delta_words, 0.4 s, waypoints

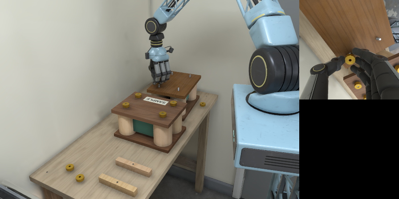R 28 557 1288, 2 100 -3, 51 -4 -86, 26, tips 0 -23 176, 30 17 177, 0 26 179, -30 15 177. Base. Camera 754, -1 47 88, 100 3 0

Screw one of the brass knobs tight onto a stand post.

R right 2 down 9 away 1 close 15t500505498i500499500m500490497r500499500 B500500500
